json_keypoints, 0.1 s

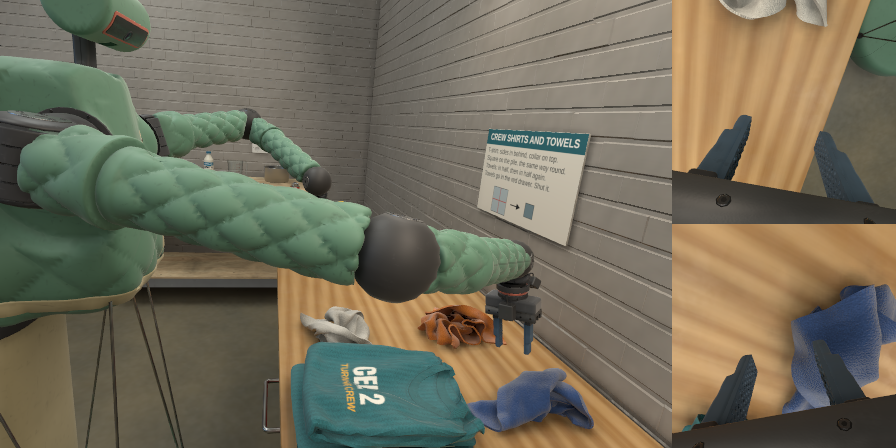R 997 -142 909, 13 -9 -99, 60 -79 15, 54. L 570 298 1002, 0 0 -100, -100 1 0, 60. Base. Camera 418 -908 1387, 17 95 -24, 98 -16 7
{"right": {"points": [980.8, -131.2, 1027.1, 974.6, -113.5, 903.0, 1018.8, -171.3, 914.4]}, "left": {"points": [569.9, 297.8, 1121.9, 530.4, 298.2, 1001.7, 610.4, 297.3, 1002.0]}, "base": [0.0, 0.0, 0.000]}

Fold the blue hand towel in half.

{"right": {"points": [988.0, -131.5, 1012.9, 981.1, -113.2, 888.9, 1017.6, -176.3, 899.5]}, "left": {"points": [570.0, 298.2, 1121.7, 530.4, 298.5, 1001.6, 610.5, 297.6, 1001.9]}}
